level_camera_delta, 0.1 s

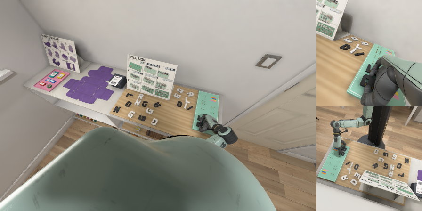R 319 762 298, -28 96 9, 33 1 94, 20, tips 22 29 129, 23 82 130, 8 54 77, -14 51 68. Base. Head 41 58. Camera 791, 0 85 52, 100 0 0

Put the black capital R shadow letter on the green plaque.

R500500500500500500497t500501499i500498499m500500500r500501499 B500500500
